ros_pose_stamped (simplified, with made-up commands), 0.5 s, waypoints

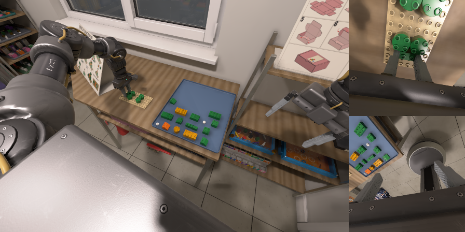R 467 -132 286, -5 21 -98, -32 -93 -19, 110. L 518 613 25, 0 0 -100, -100 -7 0, 30. Camera 113 37 620, 53 31 -79, 51 -86 0
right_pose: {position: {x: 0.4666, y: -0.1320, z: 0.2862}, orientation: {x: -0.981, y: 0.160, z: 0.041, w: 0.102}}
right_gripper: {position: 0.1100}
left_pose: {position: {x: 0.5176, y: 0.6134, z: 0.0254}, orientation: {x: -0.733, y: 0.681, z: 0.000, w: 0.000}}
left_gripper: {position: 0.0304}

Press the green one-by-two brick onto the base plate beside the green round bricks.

right_pose: {position: {x: 0.4682, y: -0.1306, z: 0.2862}, orientation: {x: -0.981, y: 0.160, z: 0.042, w: 0.101}}
left_pose: {position: {x: 0.5181, y: 0.6133, z: 0.0252}, orientation: {x: -0.735, y: 0.678, z: 0.002, w: -0.001}}
left_gripper: {position: 0.0431}
